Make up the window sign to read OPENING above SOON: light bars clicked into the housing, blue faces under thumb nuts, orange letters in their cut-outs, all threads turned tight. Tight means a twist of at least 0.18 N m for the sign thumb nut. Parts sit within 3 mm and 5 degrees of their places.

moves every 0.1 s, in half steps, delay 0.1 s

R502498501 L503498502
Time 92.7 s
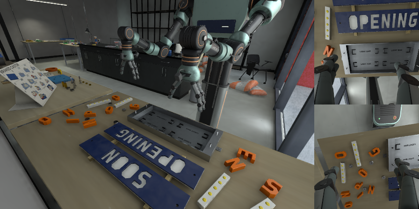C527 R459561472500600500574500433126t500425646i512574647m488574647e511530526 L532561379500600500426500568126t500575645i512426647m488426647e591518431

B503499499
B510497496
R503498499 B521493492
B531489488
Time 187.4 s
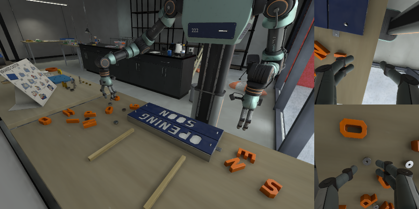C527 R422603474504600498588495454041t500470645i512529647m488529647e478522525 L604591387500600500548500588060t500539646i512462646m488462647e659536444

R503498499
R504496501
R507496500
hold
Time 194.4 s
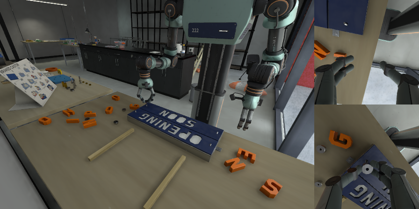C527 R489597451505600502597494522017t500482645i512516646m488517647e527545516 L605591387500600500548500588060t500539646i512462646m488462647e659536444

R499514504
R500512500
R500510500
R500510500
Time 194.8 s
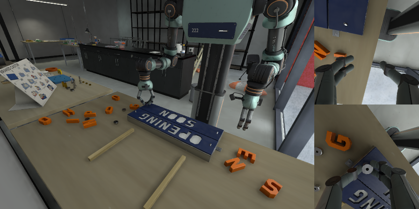C527 R488600451505600502597494522017t500482645i512516646m488517647e528545518 L605591387500600500548500588060t500539646i512462646m488462647e659536444

R502508501
hold
hold
R504498501t500508497i500495498m500494498
R509496501498500499500t500501500i500499500m500499500
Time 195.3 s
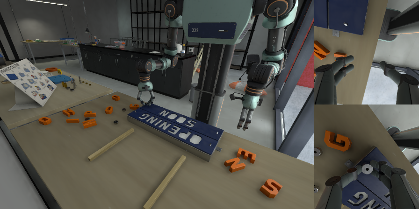C527 R488601452505600502597495522017t500482645i512516646m488517647e528545517 L604591387500600500548500588060t500539646i512462646m488462647e659536444

R511494502t500499500i500501500m500501500
R512494503t500499500i500503500m500503500
R514496512t500499499i500505500m500505500
R517496518t500497499i500508500m500508500
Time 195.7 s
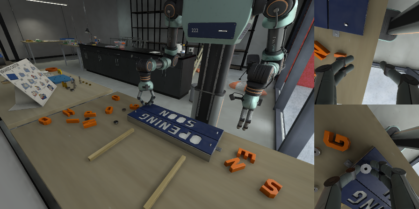C527 R489601452505600501597495522023t500477647i512517646m488517647e529544518 L604591387500600500548500588060t500539646i512462646m488462647e659536444

R526498529t500498498
R537498534
R545498516t500506498
R545498487t500509498i500501500
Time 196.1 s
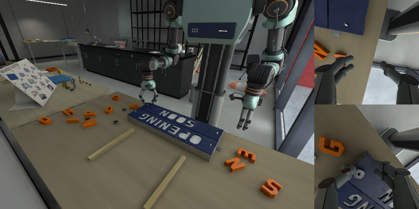C527 R494601457505600501597495522041t500466646i512524646m488524647e532542524 L604591387500600500548500588060t500539646i512462646m488462647e659536444

R526496457t500508499
R500496440t500504499
R472498452
R455502482t500497501
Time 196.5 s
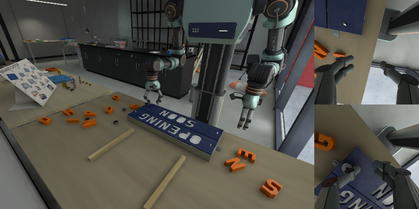C527 R499600451506600501597494522030t500478644i512525646m488525647e542544515 L605591387500600500548500588060t500539646i512462646m488462647e659536444

R456502516t500495502
R472502546t500494502
R502502559t500494502
R530504552
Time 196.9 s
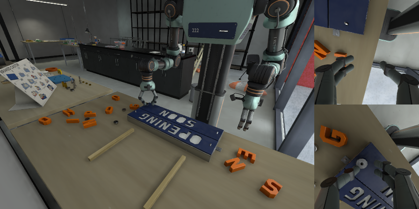C527 R491600451505600500597495523035t500473645i512525646m488525647e531544518 L604592386500600501548499588060t500539646i512462646m488462647e659536444

R548502522
R547500488t500505500
R528498458t500505500
R501498441t500503500
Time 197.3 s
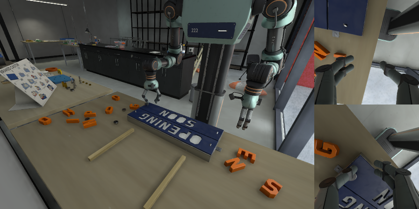C527 R499601457506600501597494522035t500473646i512525646m488525647e542543519 L605591388500600500548500587060t500539646i512462646m488462647e659536444

R472498452
R454502479
R453500512t500495501
R469500542t500493501
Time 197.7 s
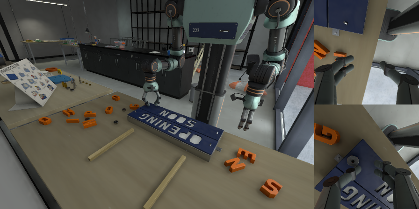C527 R496601448506600501597494522029t500479645i512525646m488525647e537545513 L605592386500600501548500588060t500539646i512462646m488462647e659536444

R499502559t500494501
R528502555
R545500523t500504499
R546498490t500506499
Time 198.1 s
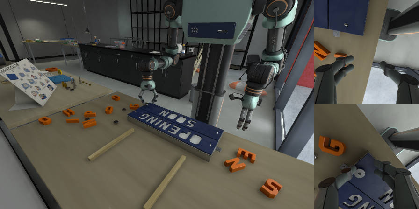C527 R493601457505600501597494522041t500467647i512525646m488525647e532542524 L604591387500600500548500587060t500539646i512462646m488462647e659536444

R527498460t500506499
R503498442t500504499
R475498452
R455500474t500496501
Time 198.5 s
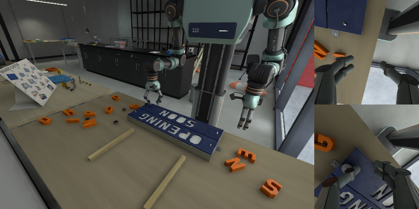C527 R500601452506600501597494522030t500477644i512525646m488525647e542544515 L605591387500600500548500588060t500539646i512462646m488462647e659536444

R453500509
R468502541t500493502
R498502557t500494502
R527504554
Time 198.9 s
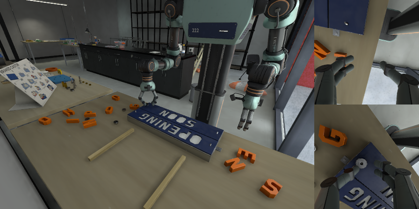C527 R491601452505600501597495523038t500470646i512525646m488525647e531543521 L604592386500600501548499588060t500539646i512462646m488462647e659536444

R544500527t500503500
R549496495t500506499
R537484474t500506499
R510474463t500507499
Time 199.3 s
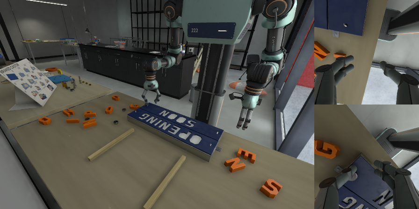C527 R498601458505600502597494522040t500468647i512525646m488525647e539542523 L604591388500600500548500587060t500539646i512462646m488462647e659536444

R460478466t500504499
R424496480t500501499
R440514493
R476524501t500499500
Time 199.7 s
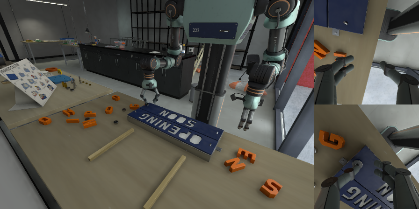C527 R492598451505600501597495522033t500475645i512525646m488525647e531544518 L605592386500600500548500588060t500539646i512462646m488462647e659536444

R499516502
hold
hold
hold
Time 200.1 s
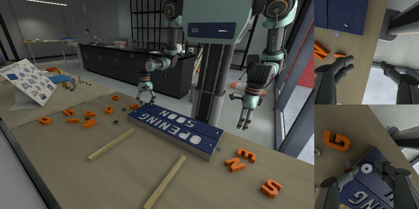C527 R489601452506600501597494522034t500474645i512525646m488525647e528544518 L604591387500600500548500588060t500539646i512462646m488462647e659536444

R499500502
hold
R499500502
R499500502
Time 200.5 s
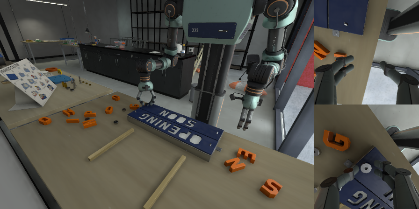C527 R489601452506600501597494522034t500474645i512525646m488525647e528544518 L604591387500600500548500588060t500539646i512462646m488462647e659536444

R499500502
hold
hold
R500502500500502500500t500504500i500496500m500495500
